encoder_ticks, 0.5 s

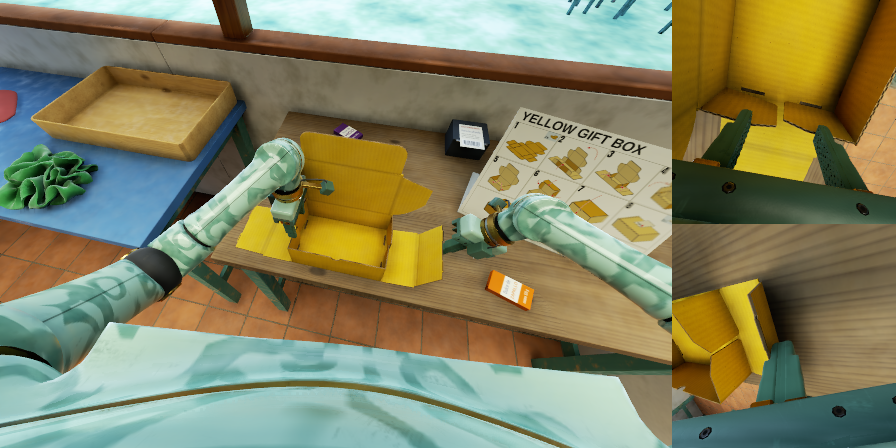R joints 32 56 -51 104 98 -72 60, 404 -233 71, 7 47 -88, -13 -87 -47, 0. L joints 36 19 -42 97 88 -137 0, 438 139 89, 0 0 -100, -99 11 0, 63. Torso joints 379. Base. Head 6 59. Camera 119 6 620, 52 5 -85, 10 -100 0
2414,2687,1471,3233,3158,1225,2734,0,2461,2267,1572,3157,3047,488,2048,63,379,0,0,2048,2111,2716

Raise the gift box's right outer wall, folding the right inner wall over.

2356,2624,1488,3128,3177,1320,2575,0,2453,2265,1574,3151,3031,501,2032,63,379,0,0,2048,2111,2716
